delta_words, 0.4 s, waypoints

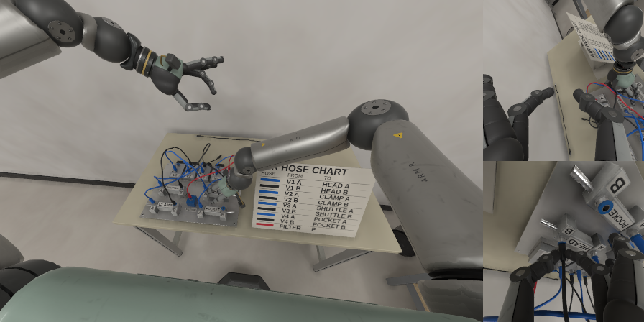R -66 614 369, -26 89 37, -82 0 -57, 5, tips 0 -13 143, 23 77 145, 0 9 146, -23 78 145. L -97 236 444, 78 61 14, -36 61 -70, 30, tips 0 25 145, 23 -103 129, 0 -23 147, -23 -103 129. Base. Head 6 49. Camera 1557, 0 76 65, 100 0 0

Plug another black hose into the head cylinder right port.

R away 1 tipaway 0 open 2t500499500i500500500m500501500r500500500 L right 0t500500500i500499499m500500500r500499500 B500500500 E500499
